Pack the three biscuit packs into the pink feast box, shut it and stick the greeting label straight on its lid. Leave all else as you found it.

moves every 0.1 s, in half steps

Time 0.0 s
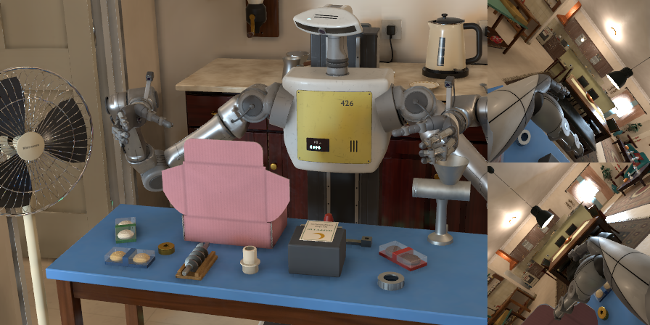C519 R435641728560511421420499440104t509490633i525612635m507613635r489613631e424708833 L588636669406509468468493594104t509510633i525388635m506387635r489387631e667704729

R501498503 L501498503
R502496501 L501496503
R502486501e499488497 L502488501e500490500
R502474501e501476498 L502476501e499478502
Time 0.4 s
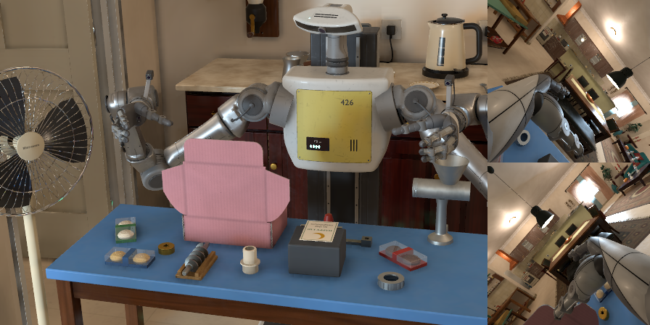C519 R435640728560511421420499440104t509490633i525612635m507613635r489613631e424707832 L588635669406509468468493594104t509510633i525388635m506387635r489387631e667703729

R501464503e503466499 L503464504e499466502
R503456504e500458500 L503456504e498458499
R501446503e495450496 L501446503e499450493
R502446501e495450496 L502446501e499450493
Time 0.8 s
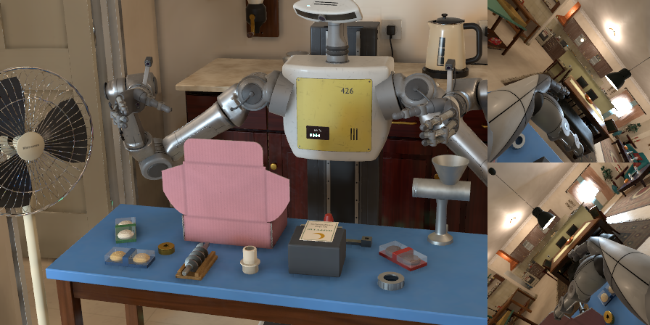C519 R435629728560511421420499440104t509490633i525612635m507613635r489613631e423698832 L588624669406509468468493594104t509510633i525388635m506387635r489387631e667694728

R502450501e497452496 L502450501e500452496
R501452503e499456497 L502454501e500456500
R501454503e501456498 L501454503e500458500
R501454503e500456500 L501454503e498458499
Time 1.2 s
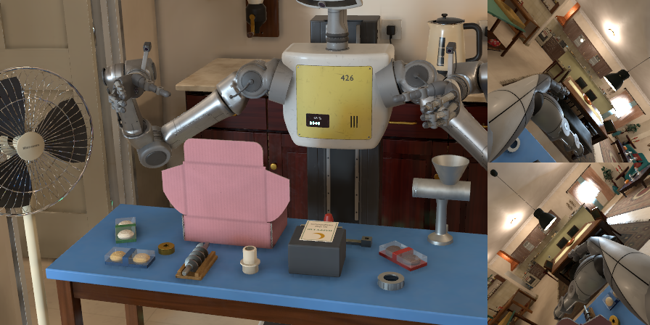C519 R435620728560511421420499440104t509490633i525612635m507613635r489613631e423688832 L588615669406509468468493594104t509510633i525388635m506387635r489387631e667684728

R504454502e498456499 L501454503e498458499
R504456502e501458498 L502458501e499460502
R502456501e501460498 L504458502e499460502
R501456503e501458498 L504456502e497460501
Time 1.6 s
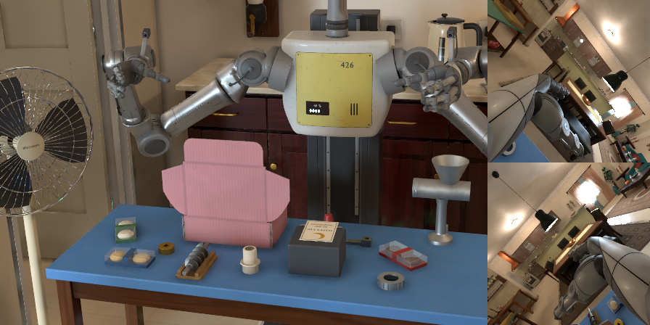C519 R435610728560511421420499440104t509490633i525612635m507613635r489613631e423679832 L588606669406509468468493594104t509510633i525388635m506387635r489387631e667676728

R501454503e499456497 L501454503e498456499
R501456503e501458498 L501454503e500456500
R501456503e501458498 L501456503e500458500
R504454502e499456497 L503456504e498458499
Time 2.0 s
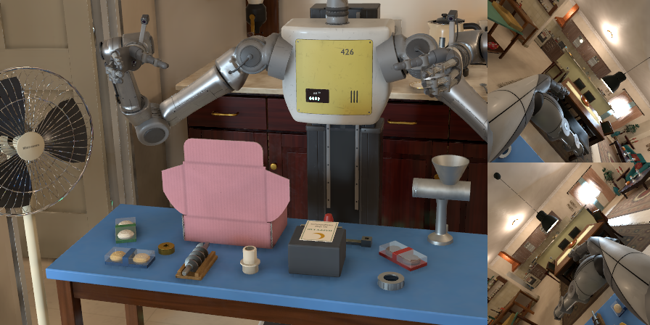C519 R435601728560511421420499440104t509490633i525612635m507613635r489613631e423670832 L588597669406509468468493594104t509510633i525388635m506387635r489387631e667666728

R504456502e499458497 L503458504e497460501
R502458501e501460498 L502458501e497460501
R501464503e504464500 L502464501e497464505
R501472503e507472503 L501474503e498474508
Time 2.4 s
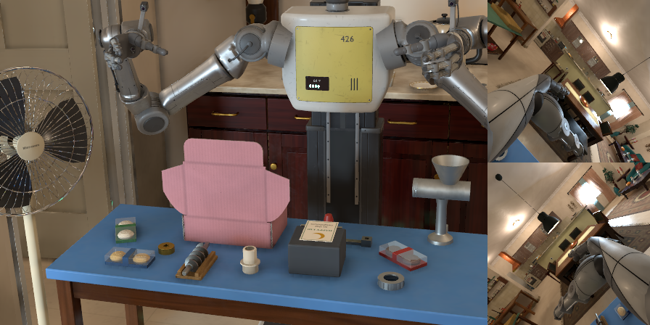C519 R435593728560511421420499440104t509490633i525612635m507613635r489613631e423661832 L588589669406509468468493594104t509510633i525388635m506387635r489387631e667658728

R503484504 L503486504
hold
hold
hold
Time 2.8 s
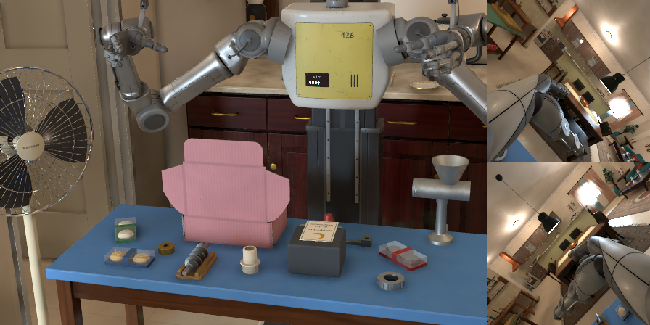C519 R435593728560511421420499440104t509490633i525612635m507613635r489613631e424660833 L588588669406509468468493594104t509510633i525388635m506387635r489387631e667656729

hold
hold
B496497499
B487490495
B474481490
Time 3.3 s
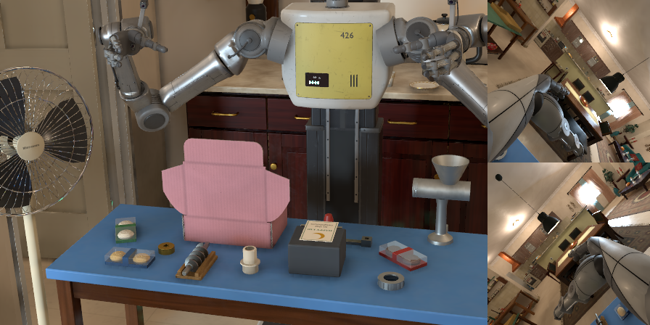C519 R434593730560511420420499440104t509490633i525612635m507613635r489613631e423659836 L587589670405509469468492594104t509510633i525388635m506387635r489387631e666656731

B463473486
B455468483
B453466482
B455468483
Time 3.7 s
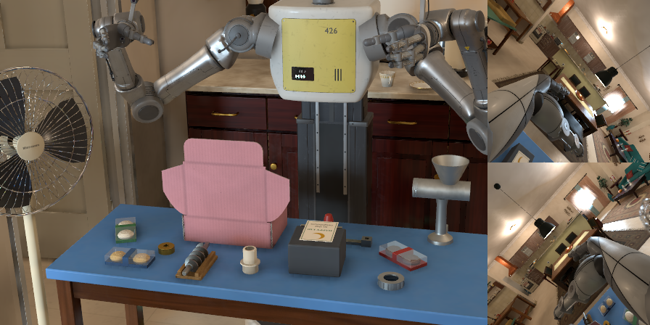C519 R421592758556511418417499444104t509490633i525612635m507613635r489613631e416659863 L571587692404509473473493596104t509510633i525388635m506387635r489387631e654656746

B463473486
B473481490
R506498492 B486490495
hold
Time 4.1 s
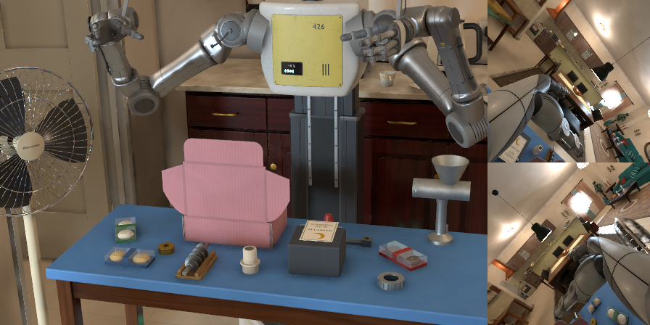C519 R413592777553511416416499446104t509490633i525612635m507613635r489613631e411659881 L561587705403510476475493597104t509510633i525388635m506387635r489387631e646656758

hold
hold
hold
hold
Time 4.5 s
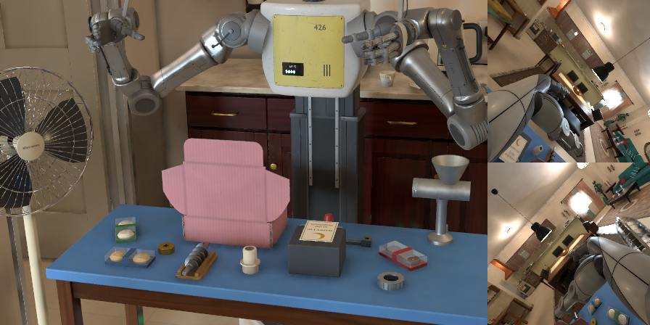C519 R414593775553511416416499446104t509490633i525612635m507613635r489613631e411659881 L562588703403509476475493597104t509510633i525388635m506387635r489387631e646656757

hold
hold
hold
hold
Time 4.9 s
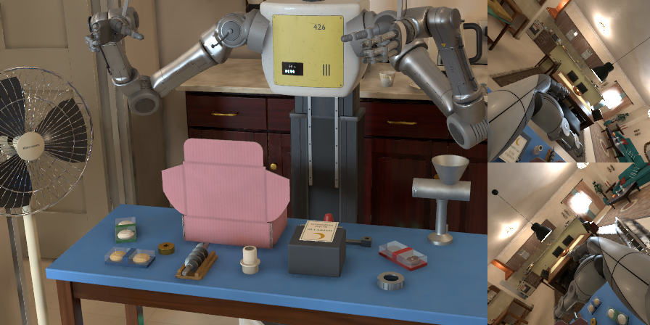C519 R414593775553511416416499446104t509490633i525612635m507613635r489613631e411659881 L562588704403509476475493597104t509510633i525388635m506387635r489387631e646656757

hold
R509504471512500499500t500502501i500498501m500498500r500498500 L504496497509494495500t500498501i500502501m500502500r500502500
R519514436524500496500t501505501i500494501m500494500r500494500 L507496490517488488500t501494501i500506501m500506500r500506500
R525524410533502496500t501509500i500491500m500491500r500491500 L509494482524482483500t501491500i500509500m500509500r500509500
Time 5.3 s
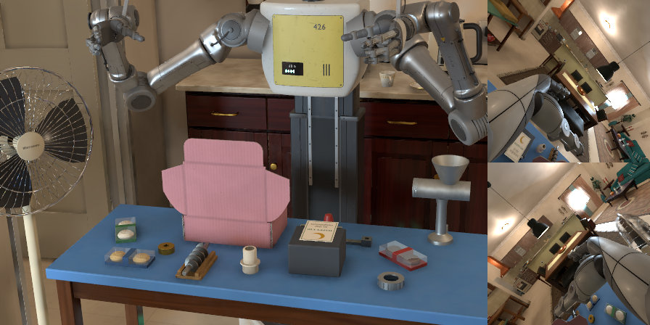C519 R415594769554517417416504446101t509492634i525609636m507610635r489611631e408654877 L562588703405514473471488595101t509507634i525391636m506390635r489389631e647652755

R528538405538504498500t502510500i500492499m500489500r500490500e456422435 L510494478526480482500t502490500i500508499m500511500r500511500
R525550410541506502500t502510500m500489500r500489500e464428427 L511492481529478481500t502490500m500511500r500511500
R522562417540508504500t501505500i500495499m500495500r500495500 L510492485529480481500t501495500i500505499m500505500r500505500
R519576427539510507500t501505500i500495500m500495500r500495500 L510492485529480481500t501495500i500505500m500505500r500505500e502404468
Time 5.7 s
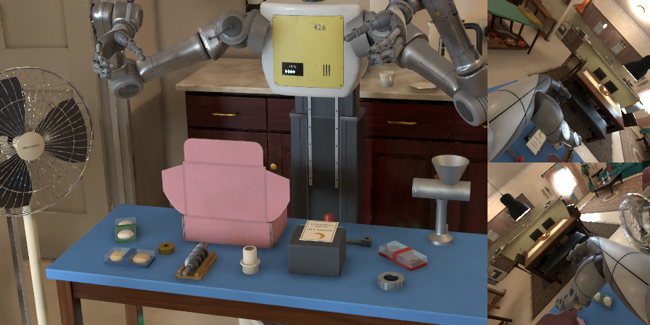C519 R420606750551539423414519452078t511504634i525600635m506598635r489598631e400640864 L564588698413533464455474586078t511496634i525400635m506402635r489402631e646635746

R516586434537510511500t501504500i500494500m500496500r500496500 L509492482527480480500t501496500i500506500m500504500r500504500e513390477
R515594445533512514500t500504500i500498500m500498500 L509492482527480480500t500496500i500502500m500502500e518384484
R512598452533512515500t500501500i500499500m500499500r500499500 L509494482529480481500t500499500i500502500m500501500r500501500e504388486
R508602460530512516500t500502500i500498500m500499500r500499500 L509494482529480481500m500501500
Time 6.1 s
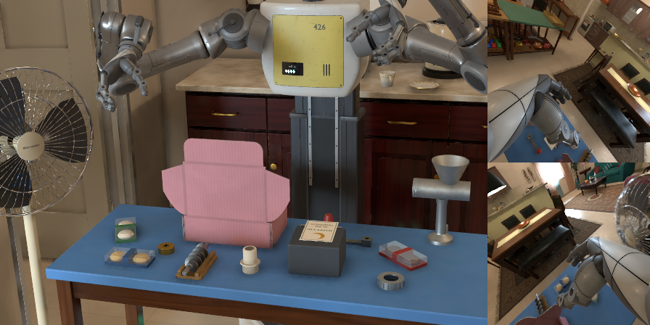C519 R422627737541561432409522465071t512508634i525595635m506595635r489595631e400636851 L566588694424552461439465571071t512492634i525405635m506405635r489405631e649612742

R504606464528510516500t500501500i500499500e513514449 L507496481527480480500e485404489
R498610471527510517500e516524452 L504498482529480481500e486402493
R496608476525508516500e518524458 L506494483529480481500e477408493
R493606481524508516500t500499500e519524465 L506494483529480481500e465422490
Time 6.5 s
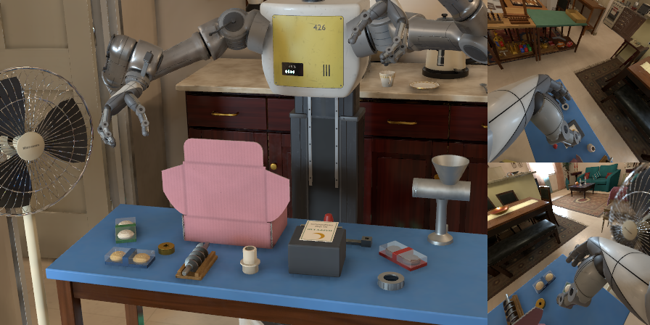C519 R422650731529577444405516474069t512509634i525594635m506594635r489594631e403639842 L568588689439570464425461553070t512492634i525406635m506406635r489405631e646593740

R492608485523508517500e520526467 L506496483527480480500e463422494
R491610487523506517500e522528468 L504500482529482481500e464416501
R487610490520506518500e523530471 L505504480529480481500e462414506
R485608495518506518500e524532474 L507510481528480482500e457420506
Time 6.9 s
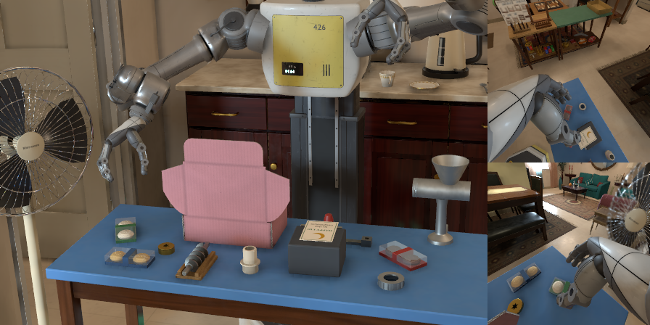C519 R419674728516588456402508481069t512508634i525594635m506594635r489594631e407645837 L569589685455585473413464533070t512492634i525406635m506406635r489405631e638575741

R486602498517506515500e519518474 L508516484526480482500e454434505
R489584499516504514500e510500474 L509520486522484486500e460454501
R492560498511502510500e505488476 L506518492515488492500e468474498
R496530500505502504500e501492483 L505512498507494494500e481490498
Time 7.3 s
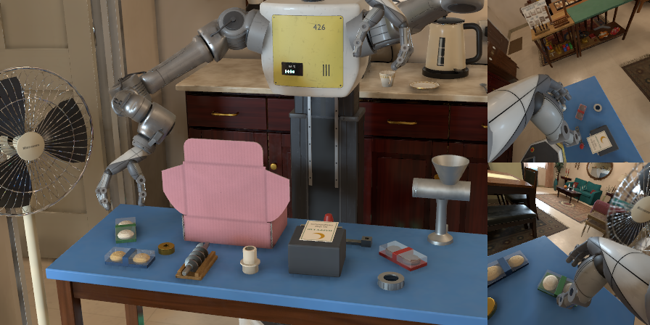C519 R416693727506594466401501484069t512508634i525594635m506594635r489594631e409646832 L571593682466592483407468516070t512492634i525406635m506406635r489405631e631564741

hold
L503498504
hold
hold
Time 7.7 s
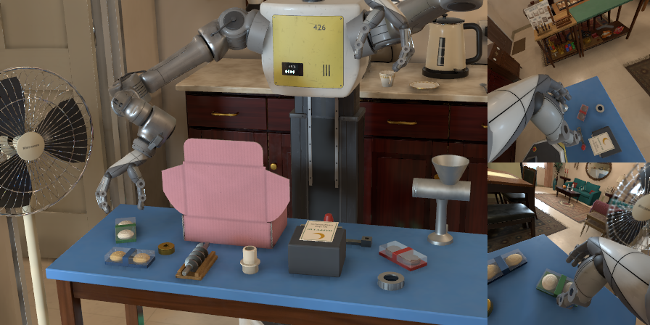C519 R415694728505594466401500485069t512508634i525594635m506594635r489594631e409645832 L571593682467593483406470515070t512492634i525406635m506406635r489405631e631564742

hold
hold
R503496504
hold
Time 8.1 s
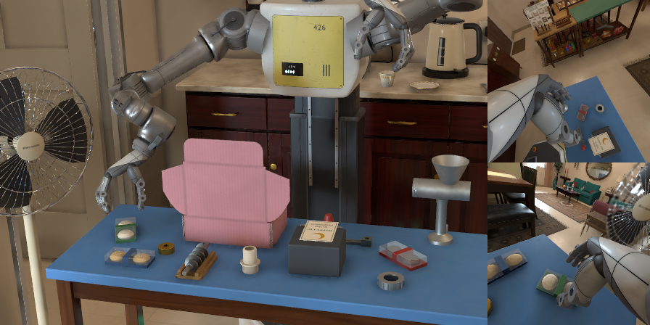C519 R415694727506594466401500485069t512508634i525594635m506594635r489594631e409645832 L571594682467593483406470515070t512492634i525406635m506406635r489405631e631564742

hold
hold
R500516496501500503500 L500524496507494494500e478496494
R502532492e508504484 L498550490516488485500e455496488
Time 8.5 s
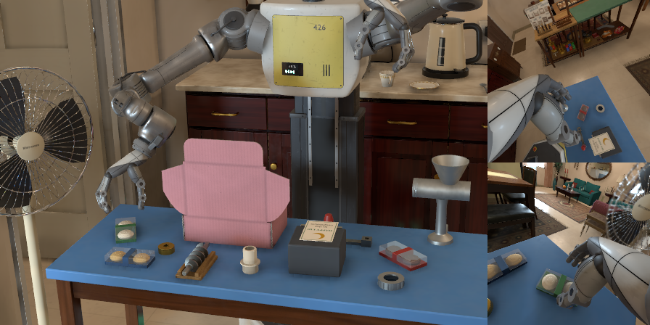C519 R415695727505594466401500485069t512508634i525594635m506594635r489594631e409646832 L571595682469594485405471513070t512492634i525406635m506406635r489405631e629563741

R502546487e508498479 L494572484520486481500e436500481
R499548488 L495584482524484478500e428508479
R500544491 L501594485524480478500e423520475
R503532495t500502500i500498500m500498500r500498500e509506486 L506600487523478480500e424532473
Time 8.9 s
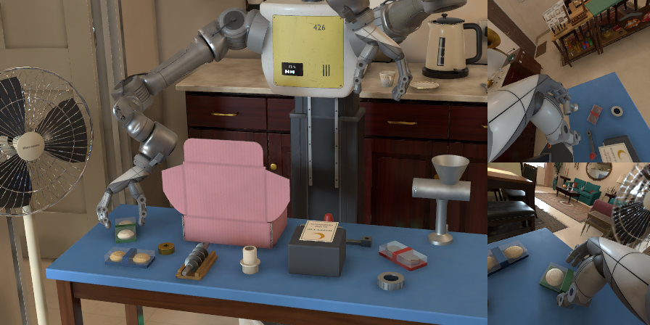C519 R415705725505594467401499485069t512508634i525594635m506594635r489594631e411647829 L571613678484599498401484498070t512492634i525406635m506406635r489405631e616565737

R503516499t501505500i500494500m500495500r500495500e503496488 L510606489521480483500e429548473
R502502501t501509500i500491500m500492500r500492500 L512608488519480487500e432556475
Rt502511500i500489500m500490500r500490500 L515610492519480489500e437560479
Rt502511500i500489500m500489500r500489500 L516608494515480492500e442562482
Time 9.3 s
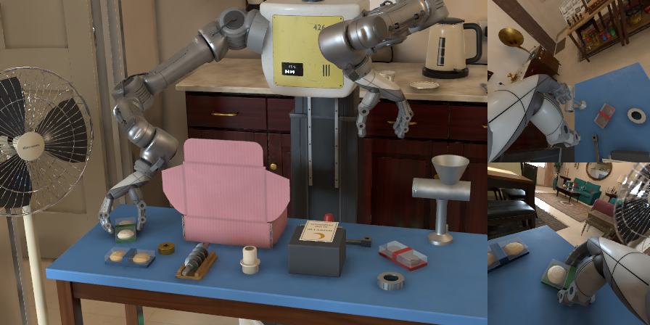C519 R416708724504594466401499485053t513516634i525585635m506586635r489586631e411646828 L573636676494599512402497481070t512492634i525406635m506406635r489405631e604575733

Rt500502500i500498500m500499500r500494500 L520608496512480494500e452568484
Rt500506499i500498499m500501499r500499500 L523606498508480497500e463574485
Rt500510498i500498499m500501499r500499500 L527606499506480501500
Rt500510499i500497500 L528608502505480503500
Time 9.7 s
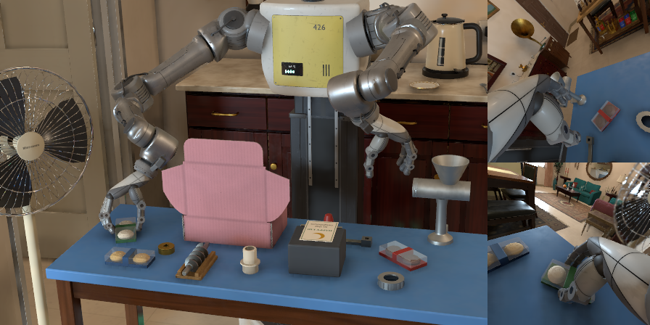C519 R416708724505594466401499485049t513518634i525583635m506584635r489583632e411646828 L578659675494598519406501467070t512492634i525406635m506406635r489405631e598589730

Rt500510499i500494500m500497500 L530608503505480504500
Rt500509499i499493499m500496500 L529606505503480504500
Rt500509499 L529602505503480504500
Rt500510499 L526598506503482504500
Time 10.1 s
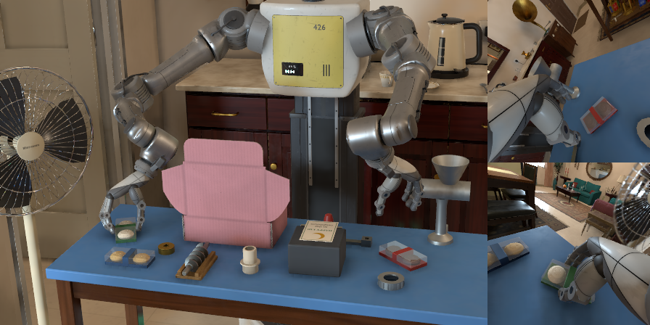C519 R416708724504594466401499485048t513518634i525582635m506583635r489582632e411646828 L583682675489597521412500453070t512492634i525406635m506406635r489405631e597607729

Rt500510499r500498499 L523580507501486503500
R501494503t500510499i500494500 L516556508501490503500
R503470504t500511499 L510528507
R509444509503502499500t500511499r500499500
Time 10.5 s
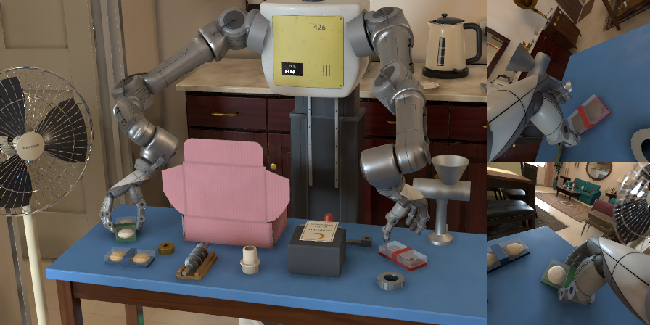C519 R416706724505594466401499485048t513518634i525582636m506582635r489582631e411645828 L586695675485596522416499446070t512492634i525406635m506406635r489405631e590623732

R527426522509504495500t500511498
R546422537517506492500t500511498
R564424543520510492500t500510498e496460471
R575430542520512492500t500510499e498444457
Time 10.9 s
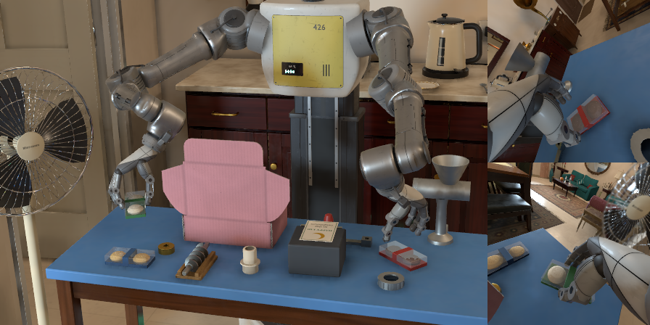C519 R424691731507596474401505490048t513518634i525582636m506583635r489583631e408638826 L586695675486597522416499446070t512492634i525406635m506406635r489405631e590624732

R588442533517512492500t500510499e505434443
R599454520512512493500t500510499e518436429
R607466508507512494500t500510499e531442420
R611474499504512495500t500510499e540442415
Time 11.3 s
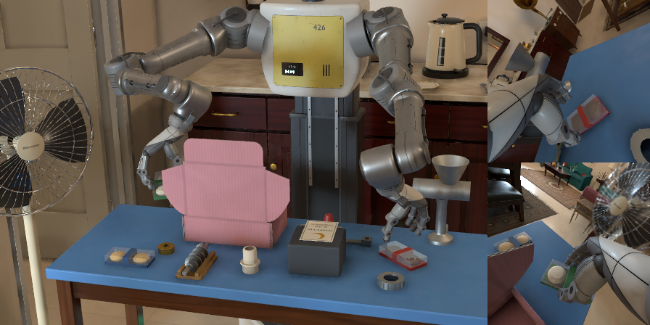C519 R444681736509598481400509499048t513518634i525582636m506583635r489583631e411625813 L586695675486597522416499446070t512492634i525406635m506406635r489405631e590624732

R612484493501512498500t500510499e554446408
R611490486500514500500t500510499e566456407
R610498477496514503500t500510499e581456403
R609504470493516506500t500510498e594460405
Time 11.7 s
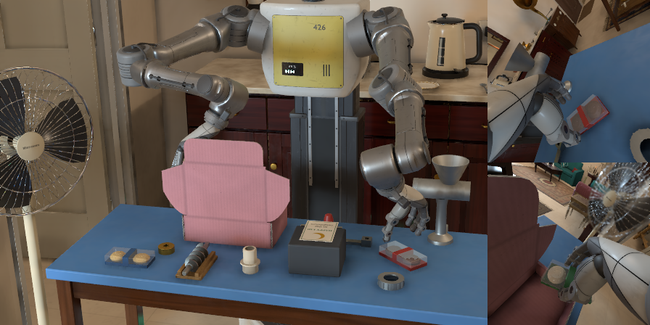C519 R467679733507598479401509509048t513518634i525582636m506583635r489583631e424614794 L586695675486597522416499446070t512492634i525406635m506406635r489405631e590624732

R606512464492516507500t500510498e608460407
R601516459491516509500t500510498e618464414
R594520456489518510500t500510499e630466422
R588522455489518510500t500510499e632474436
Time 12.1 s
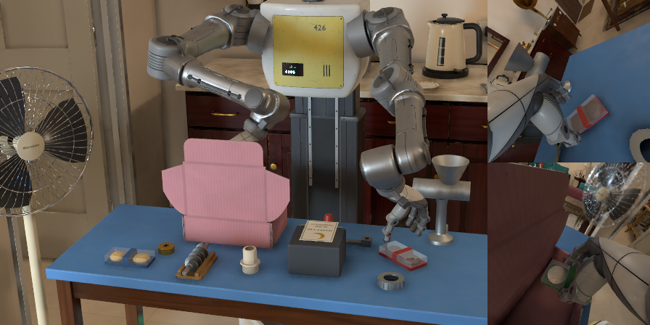C519 R488683724497596472402503521048t513518634i525582636m506583635r489583631e448606777 L586696675486597522416499446070t512492634i525406635m506406635r489405631e591623732

R568518464490514511500t500510499e613486454
R545514475492508507500t500510499e579502473
R521508488t500510499
Rt500510499
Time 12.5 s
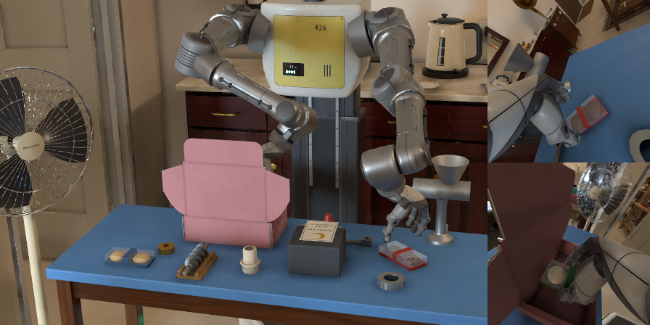C519 R498687717489594468404499528048t513518634i525582636m506583635r489583631e466605770 L586696675485597522416499446070t512492634i525406635m506406635r489405631e590623732

R498498504t500510499
R498498504500500500500t500510499
R501498503t500510499
Rt500510499
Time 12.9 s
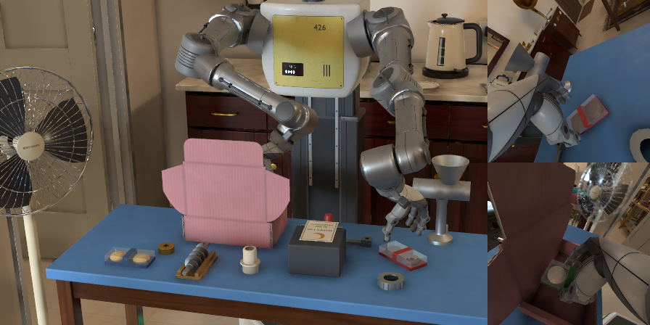C519 R498687717490594467404499528048t513518634i525582636m506583635r489583631e466605770 L586695675486597522416499446070t512492634i525406635m506406635r489405631e590623732

Rt500510499
Rt500510499
Rt500510499
R496498503t500510499
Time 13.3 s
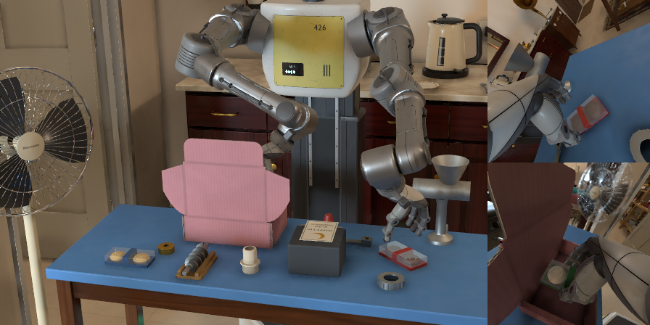C519 R498687717490594468404499528048t513518634i525582636m506583635r489583631e466605770 L586696675485597522416499446070t512492634i525406635m506406635r489405631e590623732

R496496505t500510499
Rt500510498
Rt500510498
Rt500510499
